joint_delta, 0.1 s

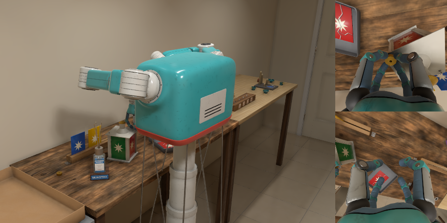R joints 68 68 -67 124 -109 78 5, 435 -249 266, 30 3 -95, -35 -92 -14, 50, tips 0 -32 123, 32 0 123, 0 32 123, -32 0 122. L joints 85 11 -90 89 -96 73 -135, 349 -55 155, 0 -1 -100, -64 77 -1, 21, tips 0 16 123, 18 0 123, 0 -18 123, -17 0 122. Torso joints 614. Base. Camera -800 1154 829, 58 -74 -33, -78 -62 3

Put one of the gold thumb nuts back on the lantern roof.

R500500500500500500500501t500500500i501500500m500500500r500500500 L499502506502497506640505t500503500i502500500m500497500r497500500 B500500500
